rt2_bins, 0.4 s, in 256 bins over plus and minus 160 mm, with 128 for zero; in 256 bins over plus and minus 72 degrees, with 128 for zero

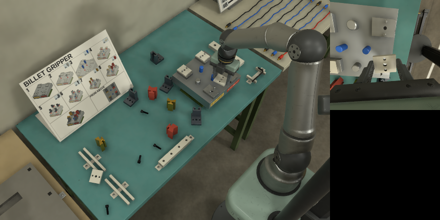R 458 -156 152, 0 0 -100, -98 -17 0, 52. Base. Camera -17 663 1251, 40 -40 -82, -71 -71 0

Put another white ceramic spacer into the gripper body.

0 132 74 119 129 128 113 159 128 128 128
